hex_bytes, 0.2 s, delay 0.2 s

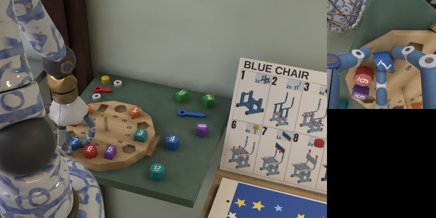R -227 895 1007, 2 100 4, 32 -5 95, 38, tips 0 -27 146, 23 13 147, -23 13 147. Base. Camera 935, 0 62 79, 100 0 0

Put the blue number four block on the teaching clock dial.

75B85972A8107FF816B618008008008008008007EA80C800800800800
